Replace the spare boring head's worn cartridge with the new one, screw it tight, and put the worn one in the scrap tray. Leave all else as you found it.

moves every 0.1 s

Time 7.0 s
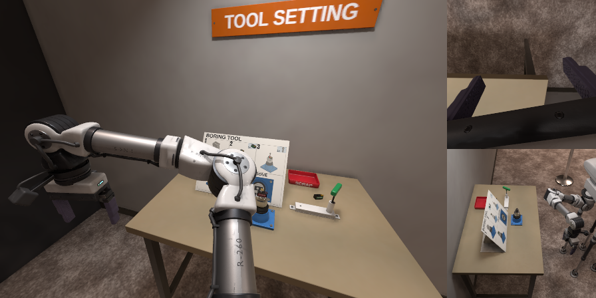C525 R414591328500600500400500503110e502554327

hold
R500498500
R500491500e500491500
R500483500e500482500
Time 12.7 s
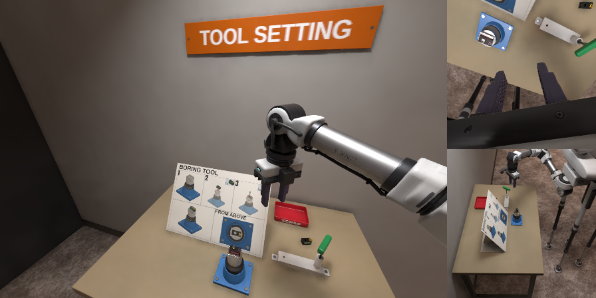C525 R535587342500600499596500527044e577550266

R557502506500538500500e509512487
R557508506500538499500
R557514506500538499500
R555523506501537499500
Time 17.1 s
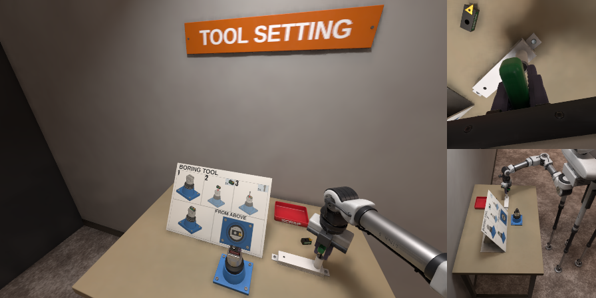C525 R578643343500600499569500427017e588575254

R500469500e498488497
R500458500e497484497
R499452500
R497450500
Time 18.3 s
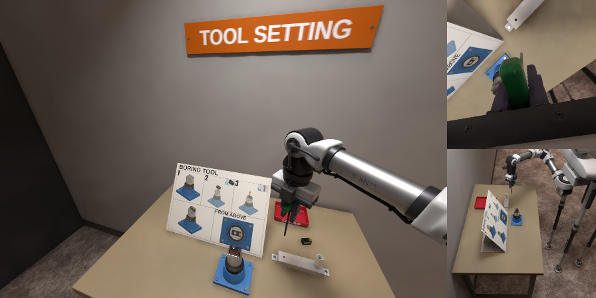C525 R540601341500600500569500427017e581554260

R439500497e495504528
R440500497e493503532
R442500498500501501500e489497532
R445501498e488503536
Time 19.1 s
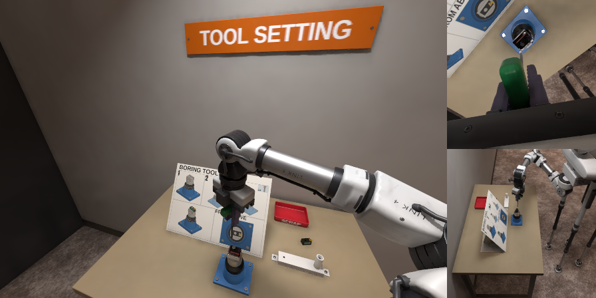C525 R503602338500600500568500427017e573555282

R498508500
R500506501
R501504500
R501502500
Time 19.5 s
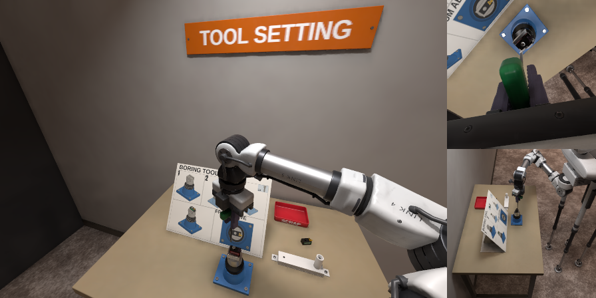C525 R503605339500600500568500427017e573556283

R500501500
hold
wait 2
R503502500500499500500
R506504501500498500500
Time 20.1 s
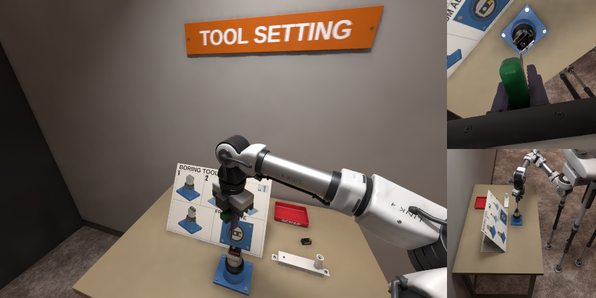C525 R503605339500600500568500427017e574556283

R506507501500498500500
R505510501500498500500
R503513500
R501513500
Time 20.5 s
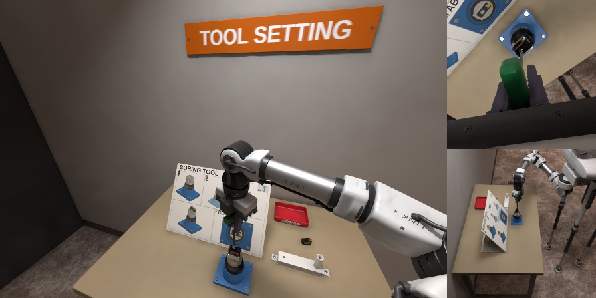C525 R505610339499600500570500429017e575559282

R500511500
R500508500500498500500
R500504500500492500500
R500502500500484499500
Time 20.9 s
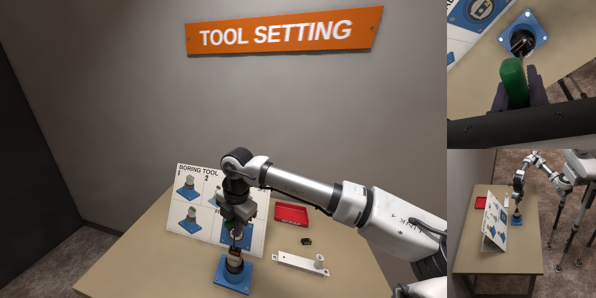C525 R505613339499600500574501433017e576561282

R501502500500470499500
R501502499500457499500
R501502499500449500500e503524508
R501502500499444500500e502519507
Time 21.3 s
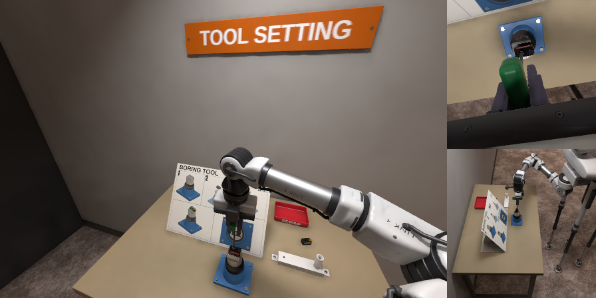C525 R505613339500600501599500484017e577567285

R501502500499443500500e501507502
R501502500500443499500e501502500
R501502500500443499500e501500499
R501502500499442500500e501505501
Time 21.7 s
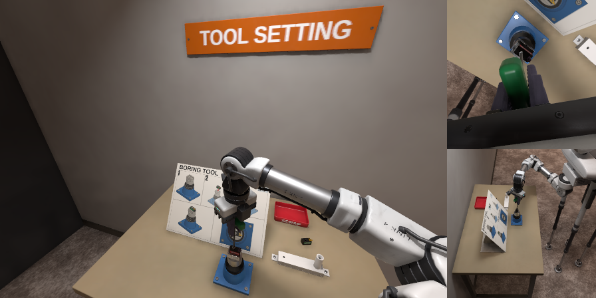C525 R506613339500600500577500564017e577569285

R501502500499442500500e500499499
R501502500500443499500e500500500
R501502500500443499500e500496498
R501502501499443499500
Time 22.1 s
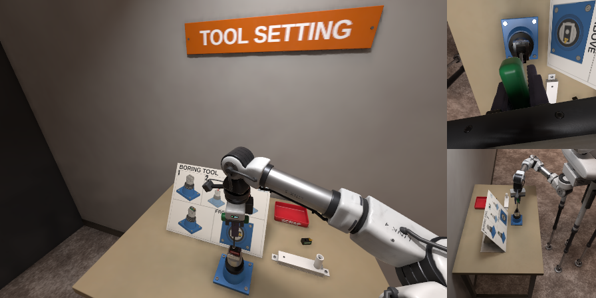C525 R506613339500600501502499600017e577569285

R500502501499443499500e500500501
R500502501499443499500e499499502
R500502500499443499500e500500501
R500501500500442499500e500500500
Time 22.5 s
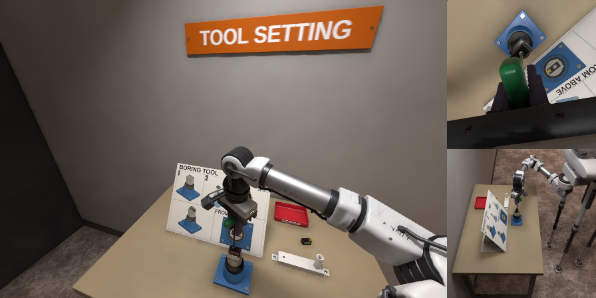C525 R506613340500600501426500567017e577570286

R500501500499442499500e500498500
R500501500499443499500e499496500
R500502500499447499500
R500502500499453499500
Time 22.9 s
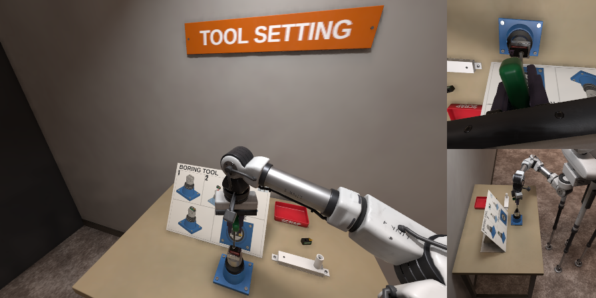C525 R505613340500600501401500490017e577570286

R500502500499466499500
R500502499500479500500
R501502499500490500500
hold
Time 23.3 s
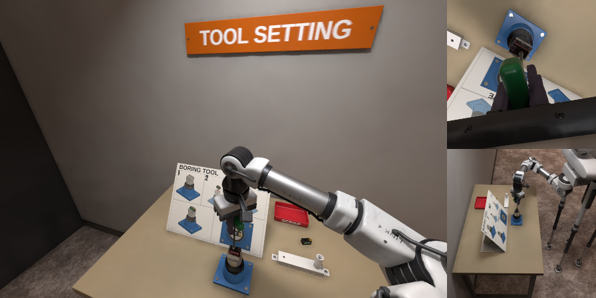C525 R505613340500600501411500455017e577574288

hold
R500499500
R500497500
R500494500e499490498
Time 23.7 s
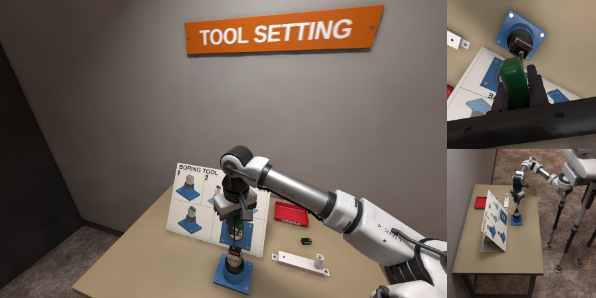C525 R505612340500600500411500455017e577574288

R500492499500504500500e498480494
R501495499500512500500e498477491
R501499500500521500500e499482492
R501500501500533500500
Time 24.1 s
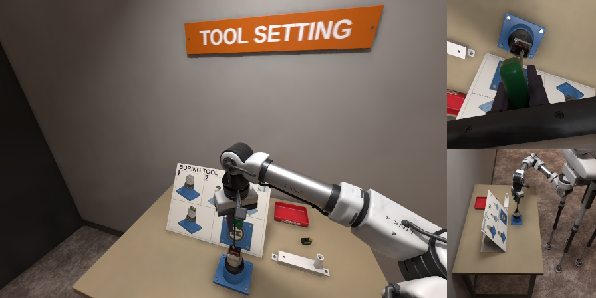C525 R505611340500600500403500477017e576565285

R500500500500543500500e499489495
R500500500500551501500
R501500499500555501500
R501499499500556500500e498487494
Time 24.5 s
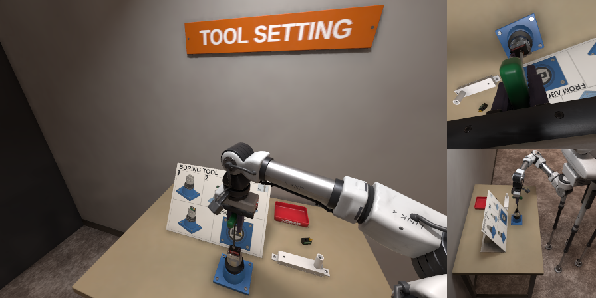C525 R506610339500600500415500552017e575559282

R500499499500556500500e500501501
R500500500500556500500e500501501
R500501500500556500500e501501500
R500500499500557500500e501502500
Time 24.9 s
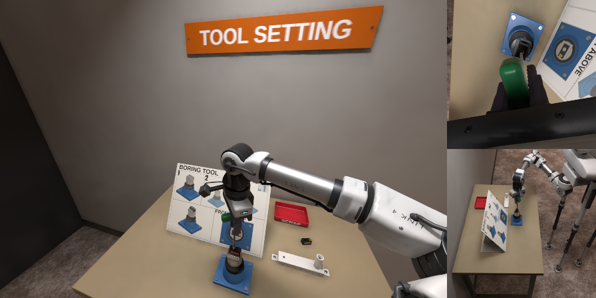C525 R506611339500600499482501598017e575559282

R499499499501557500500e501501499
R500500499500557500500e500498498
R500500499500556500500e500498499
R499500500500556500500e501503501
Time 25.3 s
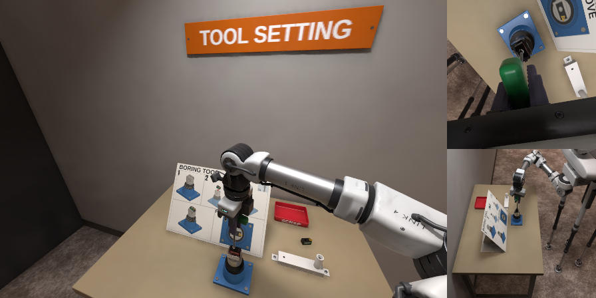C525 R506611339500600500562500578017e575558282

R499500500500557500500e500500500
R499500500500557500500e501502501
R499499500500557500500e500497499
R499500500500556500500e500500500
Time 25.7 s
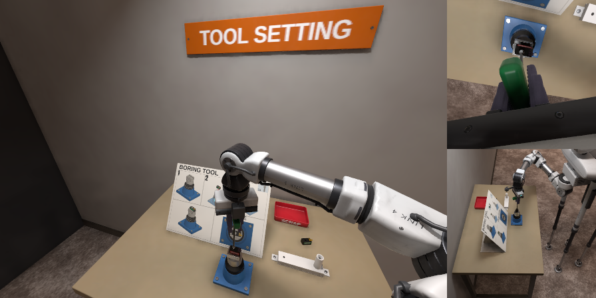C525 R505611339500600499600500504017e575558282

R499500500500556500500e500500500
R499500501500557500500e501501500
R500500501500557500500e501502501
R500500501500556500500e500500500
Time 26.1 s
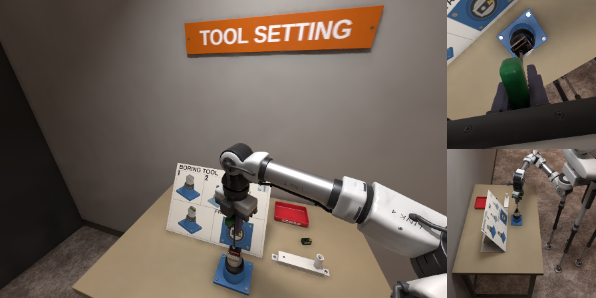C525 R505611339500600500569500427017e575559282

R499500501500555500500e500499500
R500500500500551500500e500500500
R500500500500544500500
R500500501500533500500
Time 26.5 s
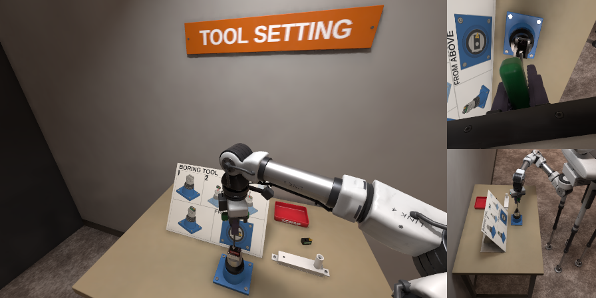C525 R505611339500600500505500400017e574557282

R500500500500522500500
R500500500500512500500
hold
R500500500
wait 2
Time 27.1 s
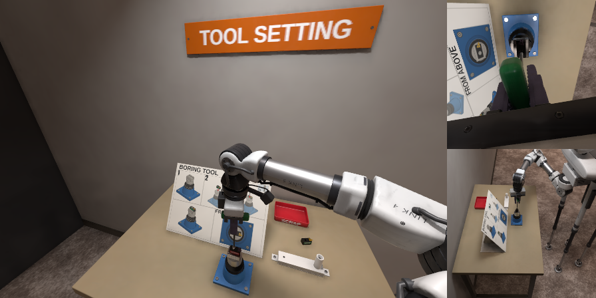C525 R505611339500600500490500401017e574554281

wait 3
R500500501
R500502501
R500503500
R500504500
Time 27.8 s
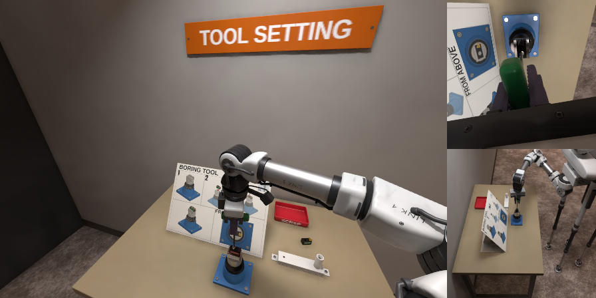C525 R505612339500600500490500401017e574554281

R500505500
R500504500500496500500
R500502500500489500500e503508502
R500501500500475500500
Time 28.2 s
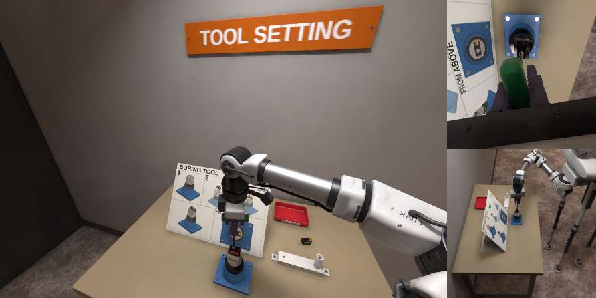C525 R505613340500600500502500400017e574556281

R500502499500461500500
R500502499500451500500
R501502499500445500500e505525508
R501502499500442500500
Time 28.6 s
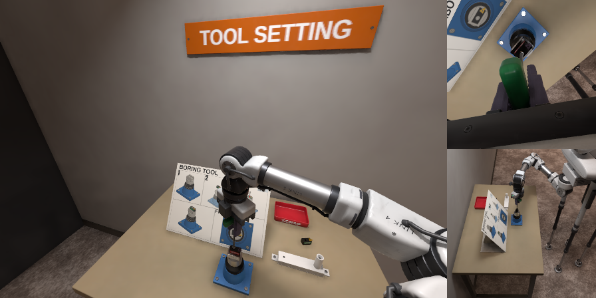C525 R505613339500600500569500428017e576564284

R501502499500442500500
R501502500500442500500e501507502
R501502500500442500500e500501500
R501502500500442500500e500497498
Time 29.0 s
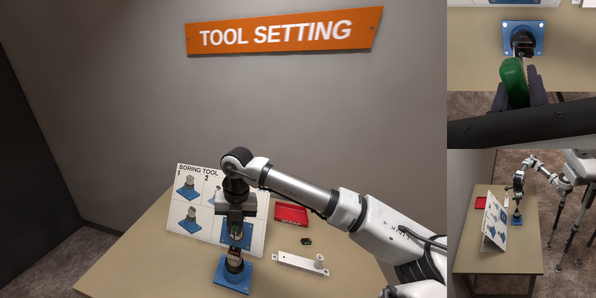C525 R505613339500600500600500506017e577569286

R501502500500441499500
R501502500500441500500e500501500
R501502500500442500500e500502500
R501502500500442500500e499497499
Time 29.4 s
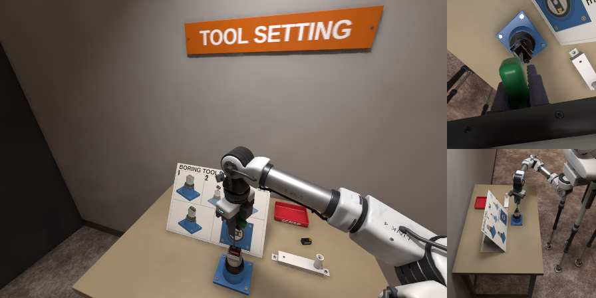C525 R506613339500600500560500580017e577569286

R501502501500441499500e500502501
R500502501499441499500e499497501
R500502501499442499500
R500502501500442500500e501501499
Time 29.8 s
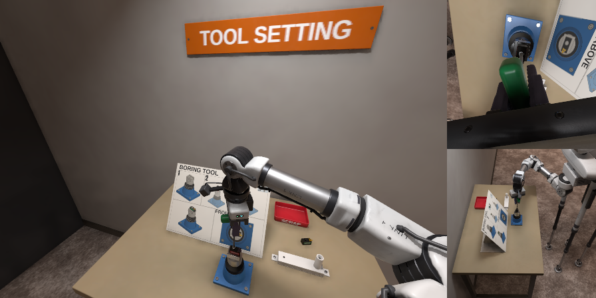C525 R506613340501600500478500597017e577569286

R500502501500442500500e500499499
R500502501500442500500e500497498
R500502501500441499500e500501501
R500502501500441499500e499501502
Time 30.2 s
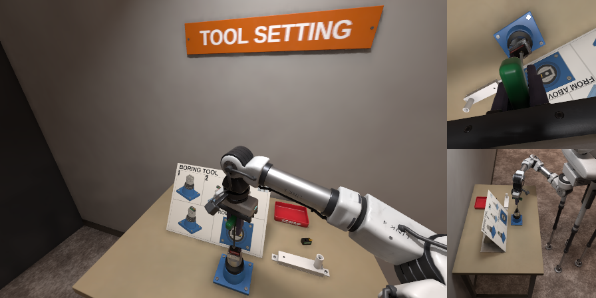C525 R506613340500600501411500545017e577569286

R500502501500442499500e499499501
R500502500500446500500
R500502500500452500500e499499500
R500502500500464499500e498493499
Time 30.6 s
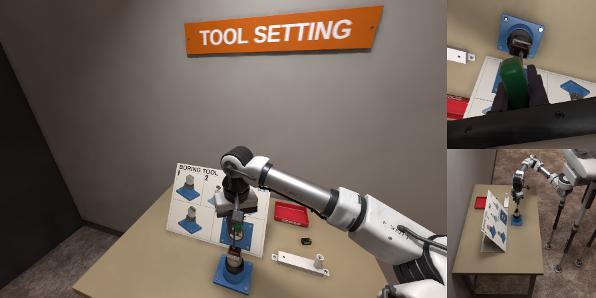C525 R505613340499600500404500472017e577569286

R500502500500478499500
R500502500500489499500
hold
hold
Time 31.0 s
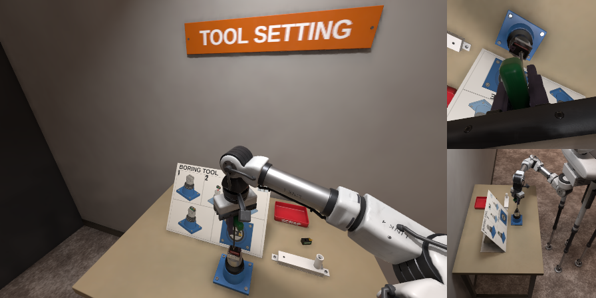C525 R505612340500600501409500459017e577569286

R501499500
R501497500
R500494500500501500500
R500493500500503500500
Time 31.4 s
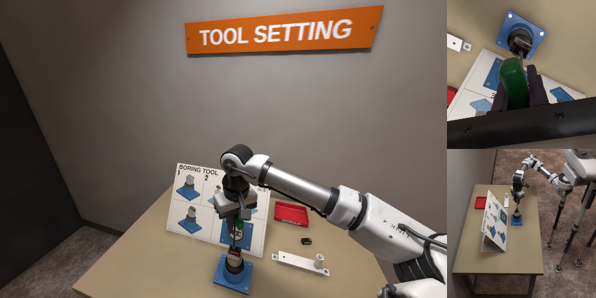C525 R505611340500600501408500460017e576569286

R500496500500511500500
R501499501500521500500
R501499500500533500500
R500499500500543500500e497479492
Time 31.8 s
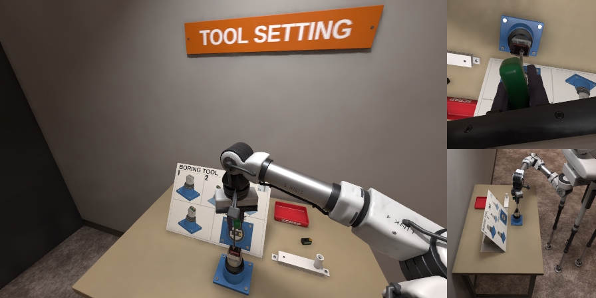C525 R505610340500600500400500498017e576565285

R500500499500551500500
R501500500500555501500e498488494
R501500499500556501500e499495497
R501500500500556501500e501502500
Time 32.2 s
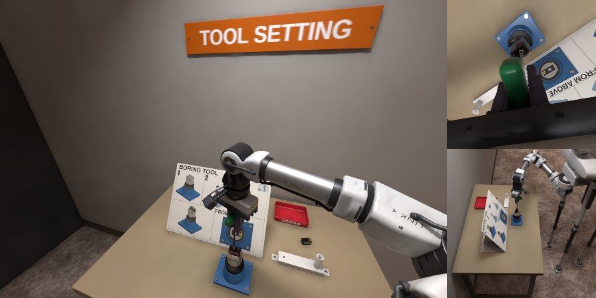C525 R506610340500600500430500572017e575558282

R500500499500556500500e500500500
R500500499500557500500e500503501
R500500499500557500500e499498499
R500500500500556501500e500499499
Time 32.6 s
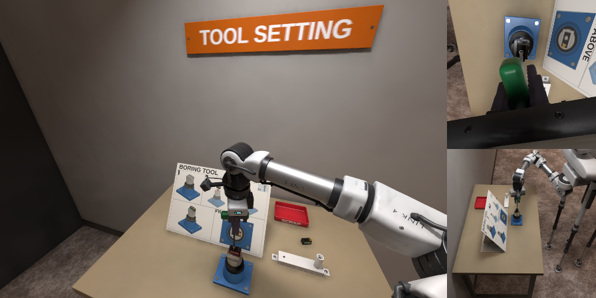C525 R506610339500600500508500600017e575558282

R500499499500556500500e501501500
R499500499500557500500e500501501
R499500500500557500500e500499500
R499500500500556500500e500498499
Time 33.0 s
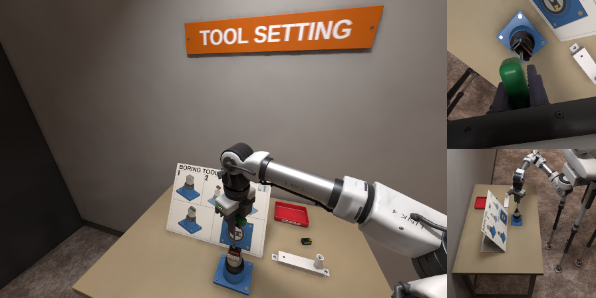C525 R506610339500600500580500560017e575558282

R499500499500556500500e501502500
R499500499500557500500e500499499
R499500500500557500500e500501501
R499500501500557500500e499497500
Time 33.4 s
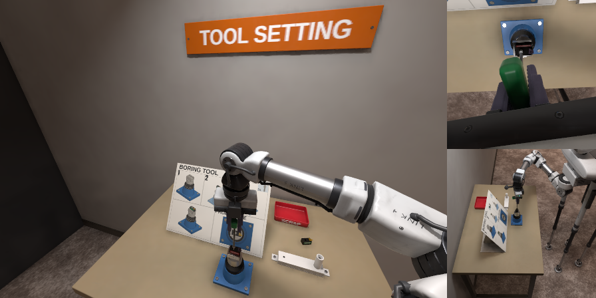C525 R505610339500600500598500479017e575558282

R499500501500557500500e500500501
R500499500500556500500e500500500
R500499500500556500500e501502500
R500500501500556500500e501503501
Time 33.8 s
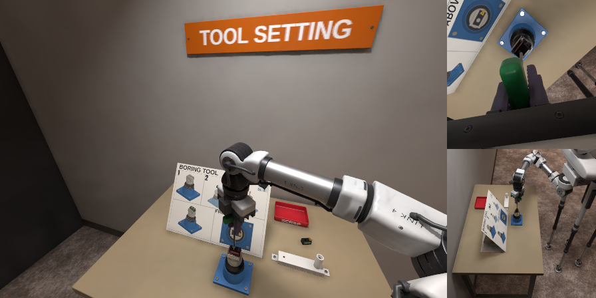C525 R505610339500600500548500412017e575558282

R500500501500551500500e500502502
R500500501500544500500
R500501501500533500500
R500501500500522500500
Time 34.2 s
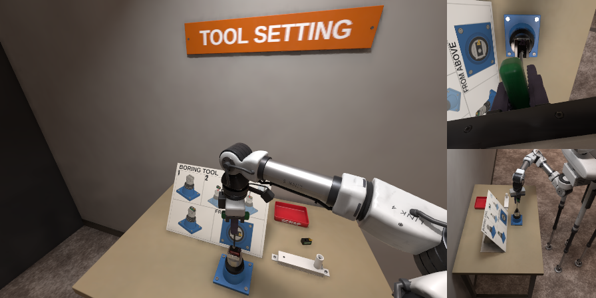C525 R505611340500600500492500400017e574556282

R500500500500511501500
R500500500500504500500
hold
hold
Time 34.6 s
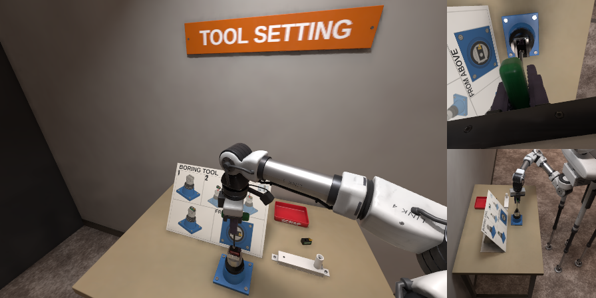C525 R505611340500600500485500401017e574554281

hold
hold
hold
R501500499
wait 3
R499500500
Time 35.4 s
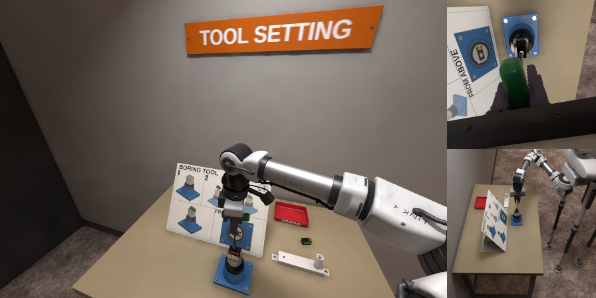C525 R505611339500600500485500401017e574554281

hold
R499501500
R499502500
R499503500
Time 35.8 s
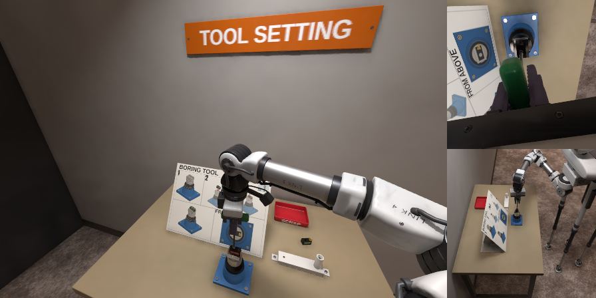C525 R505611339500600500485500401017e574555281

R500504500
R500504500500498501500
R500503500500494501500
R500501500500484500500e503511504
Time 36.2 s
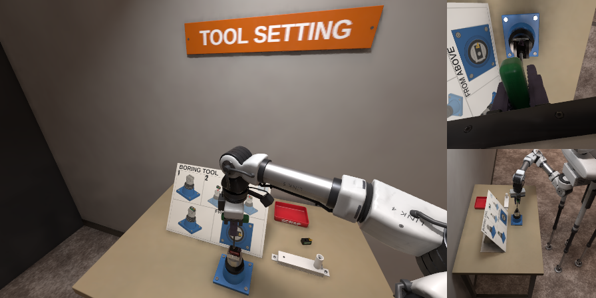C525 R505613339500600500492500400017e574556281

R500501500500472500500
R500501499500460500500
R500501499500451500500
R500501499500446500500
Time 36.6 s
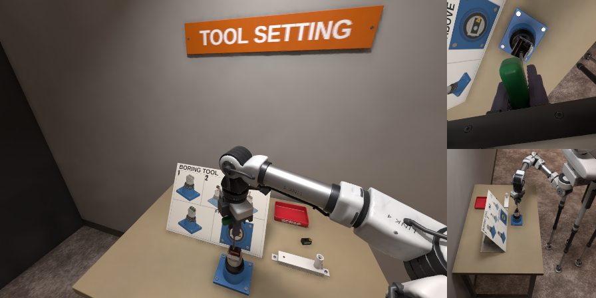C525 R505613339500600500553500415017e576563284

R500501499500445500500e504525508
R500501499500445500500e502515505
R500501500499444500500e501505502
R500501500499444500500e500499500
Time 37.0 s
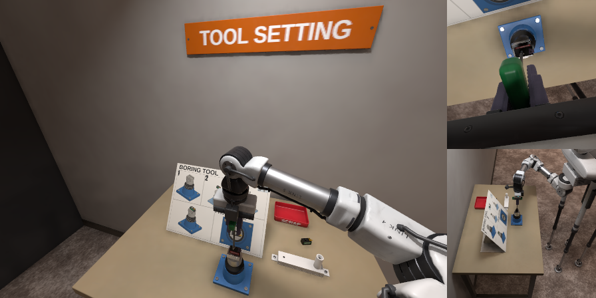C525 R505613339500600500598500482017e577569286

R501501500500445500500e501500498
R501501500500445501500e501504499
R501501500500445501500e501501498
R500501500500445500500e500500500
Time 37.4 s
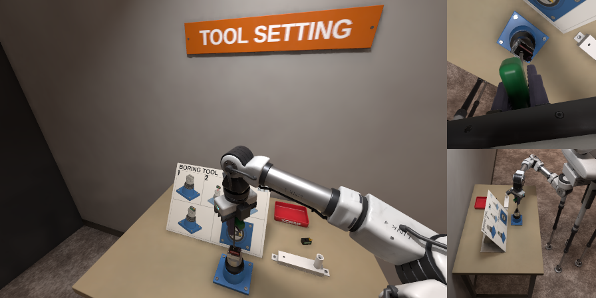C525 R505612339500600500580500560017e577569285

R500501500500445500500e500498499
R500501501500444500500
R500501501499444500500e501501500
R500501501499445500500e500500501
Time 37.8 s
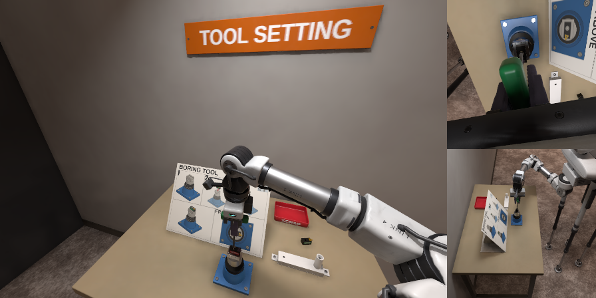C525 R506612339500600500509500600017e577569286

R500501500500445500500e501501499
R499501500500445500500e500501500
R499501501500445500500e500498499
R499501501499445500500e500500501
